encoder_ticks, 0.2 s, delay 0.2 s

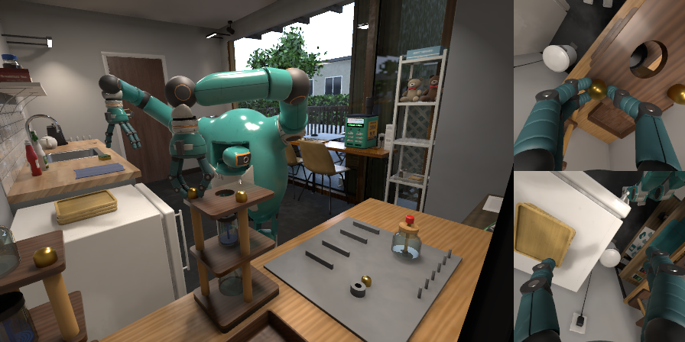R joints 75 127 -43 123 126 -99 -65, 249 -421 1157, 0 -1 -100, 0 100 -1, 126, tips 0 -75 146, 12 74 147, -12 74 147. L joints 123 43 -98 73 -60 86 146, 527 79 1100, 0 0 -100, -9 100 0, 19, tips 0 18 146, 12 -19 147, -12 -18 146. Torso joints 478. Base. Camera 1029 420 1315, -91 -31 -28, -31 95 -5
2897,3489,1561,3442,3480,925,1312,126,0,-75,146,12,74,147,-12,74,147,3442,2532,938,2874,1368,3022,3707,19,0,18,146,12,-19,147,-12,-18,146,478,0,0,2048

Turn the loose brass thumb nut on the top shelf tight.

2897,3491,1561,3443,3480,925,1312,126,0,-75,146,12,74,147,-12,74,147,3396,2536,1021,2877,1310,3063,3143,4,0,9,142,12,-10,144,-12,-12,144,478,0,0,2048
